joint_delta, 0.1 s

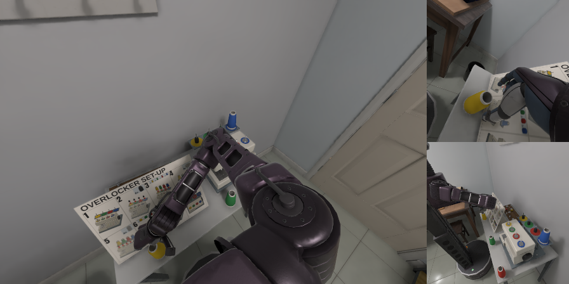R joints 65 31 -114 122 19 -48 56, 325 35 141, 0 0 -100, 48 88 0, 43, tips 13 1 105, 12 77 106, 5 36 62, -8 34 55, -18 33 50. Torso joints 770. Base. Head -45 46. Camera 108 -58 752, 49 -49 -72, -71 -71 0

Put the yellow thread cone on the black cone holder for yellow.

R489491500488490506497499t500500500i500500500m500500500r500500499l500500500 B500500500 E501500
